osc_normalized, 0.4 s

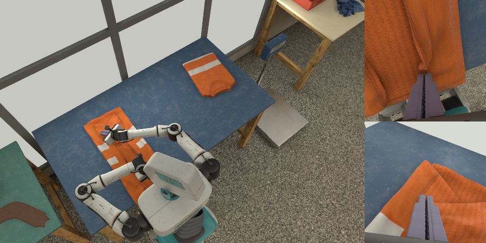R 714 77 47, 71 28 -65, 38 -93 0, 2. L 254 -23 27, -22 -23 -95, -10 -96 25, 2. Base. Camera -229 217 1684, 37 -32 -87, -62 -79 3

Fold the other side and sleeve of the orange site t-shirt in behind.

[-0.002, 0.003, -0.041, 0.002, -0.004, 0.004, 1.00, 0.001, 0.010, -0.016, 0.003, -0.010, -0.010, 0.97, 0.000, 0.000, 0.000]
